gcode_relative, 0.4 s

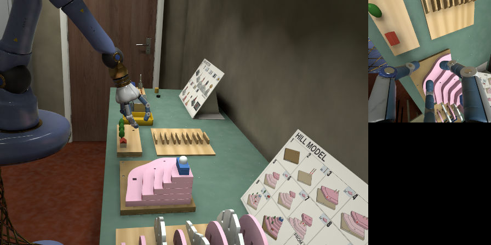R 480 -12 171, 37 -4 -93, 63 -73 28, 48, tips 0 -32 146, 28 16 147, -28 16 146. Base. Camera 389 -1132 617, 22 90 -36, 98 -20 9

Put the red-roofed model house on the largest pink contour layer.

G91 G1 X-34.9 Y59.5 Z-37.8 A-0.8 B11.1 C11.4 S48.3
